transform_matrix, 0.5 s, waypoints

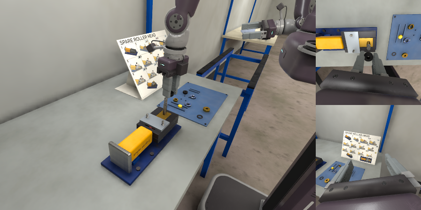R 325 -223 317, 94 26 -21, 31 -92 25, 94. L 419 303 167, 1 -1 -100, -19 -98 1, 26. Base. Camera 174 766 448, 45 -71 -54, -82 -56 6
right matrix: 0.131 0.309 0.942 0.325 0.305 -0.917 0.259 -0.223 0.943 0.253 -0.215 0.317; gripper: 0.094
left matrix: 0.981 -0.194 0.008 0.419 -0.194 -0.981 -0.009 0.303 0.009 0.007 -1.000 0.167; gripper: 0.026
base: 0.000 0.000 0.000

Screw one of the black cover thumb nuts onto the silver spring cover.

right matrix: 0.131 0.308 0.942 0.325 0.306 -0.917 0.257 -0.223 0.943 0.254 -0.215 0.317
left matrix: 0.996 0.084 0.005 0.400 0.084 -0.996 0.002 0.367 0.005 -0.001 -1.000 0.131; gripper: 0.016
base: 0.000 0.001 0.000
